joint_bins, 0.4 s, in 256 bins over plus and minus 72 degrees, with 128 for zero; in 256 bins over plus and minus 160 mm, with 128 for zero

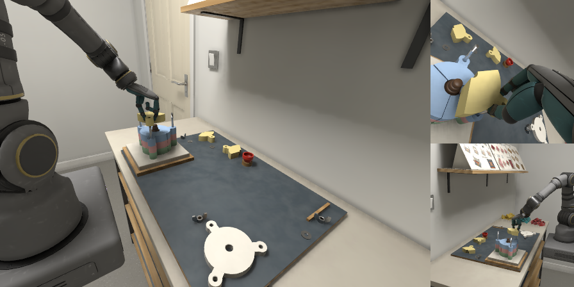R joints -54 4 2 117 -44 62 102, 349 240 191, -1 -4 -100, 91 -41 1, 8, tips 13 24 104, 13 52 106, 6 38 52. Torso joints 570. Base. Camera 169 -379 409, 53 72 -45, 82 -57 5

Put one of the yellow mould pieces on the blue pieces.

127 141 129 117 129 141 120 0 128 128 128 128 128 128 128 128 128 128 128 128 128
